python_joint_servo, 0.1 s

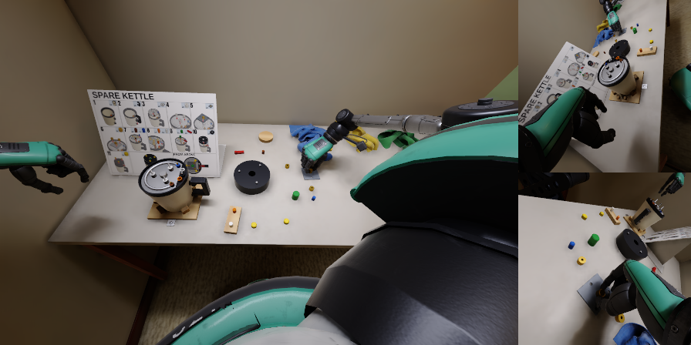R joints 53 77 -80 67 134 -68 -113, 371 -479 20, 0 0 -100, 13 99 0, 7, tips 15 30 125, 15 61 126, 6 44 74, -10 41 66, -21 39 59. L joints 67 46 -58 76 100 -77 -58, 545 202 198, 1 0 -100, -16 99 0, 22, tips 15 -21 124, 15 -73 125, 6 -43 74, -10 -40 66, -21 -39 60. Torso joints 318. Base. Head -32 48. Camera 90 -41 569, 52 -35 -77, -53 -85 3
right.servo_j([0.919, 1.342, -1.403, 1.173, 2.340, -1.183, -1.968])
right.gripper.move(0.007)
right.move_thumb(0.015, 0.030, 0.125)
right.move_index(0.015, 0.061, 0.126)
right.move_middle(0.006, 0.044, 0.074)
right.move_ring(-0.010, 0.041, 0.066)
right.move_little(-0.021, 0.039, 0.059)
left.servo_j([1.178, 0.801, -1.010, 1.330, 1.754, -1.350, -1.019])
left.gripper.move(0.022)
left.move_thumb(0.015, -0.021, 0.124)
left.move_index(0.015, -0.073, 0.125)
left.move_middle(0.006, -0.043, 0.074)
left.move_ring(-0.010, -0.040, 0.066)
left.move_little(-0.021, -0.039, 0.060)
torso.move(0.318)
base.move(0.000, 0.000, 0.000)
head.move(-0.558, 0.838)

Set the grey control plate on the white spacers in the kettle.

right.servo_j([0.918, 1.339, -1.403, 1.168, 2.338, -1.183, -1.970])
right.gripper.move(0.000)
right.move_thumb(0.015, 0.032, 0.124)
right.move_index(0.016, 0.054, 0.126)
right.move_middle(0.006, 0.044, 0.073)
right.move_little(-0.022, 0.039, 0.059)
left.servo_j([1.179, 0.799, -1.010, 1.328, 1.753, -1.351, -1.018])
left.move_index(0.015, -0.071, 0.126)
left.move_ring(-0.010, -0.040, 0.065)
left.move_little(-0.022, -0.040, 0.059)
